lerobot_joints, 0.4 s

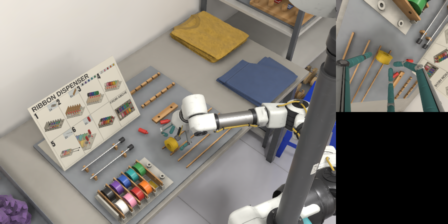R joints 74 28 -83 109 52 -80 59, 648 18 95, 39 16 -91, 84 34 42, 53, tips 0 -74 200, 10 6 200, -13 3 201. Torso joints 329. Base. Camera -334 449 1449, 61 -26 -75, -40 -92 0
{"j1.pos": 74.0, "j2.pos": 28.2, "j3.pos": -83.0, "j4.pos": 108.8, "j5.pos": 52.0, "j6.pos": -79.9, "j7.pos": 58.5, "grip.pos": 30, "thumb_x.pos": 0.0, "thumb_y.pos": -74.1, "thumb_z.pos": 199.7, "index_x.pos": 9.7, "index_y.pos": 5.6, "index_z.pos": 199.8, "middle_x.pos": -13.2, "middle_y.pos": 2.6, "middle_z.pos": 201.0, "t1.pos": 328.7, "forward.pos": 0.0, "left.pos": 0.0, "turn_left.pos": 0.0}

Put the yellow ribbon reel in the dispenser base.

{"j1.pos": 72.5, "j2.pos": 26.8, "j3.pos": -85.4, "j4.pos": 104.4, "j5.pos": 49.8, "j6.pos": -75.9, "j7.pos": 57.7, "grip.pos": 30, "thumb_x.pos": 0.0, "thumb_y.pos": -74.0, "thumb_z.pos": 199.8, "index_x.pos": 9.3, "index_y.pos": 5.0, "index_z.pos": 199.6, "middle_x.pos": -13.0, "middle_y.pos": 2.3, "middle_z.pos": 201.2, "t1.pos": 327.1, "forward.pos": 0.0, "left.pos": 0.2, "turn_left.pos": 0.0}
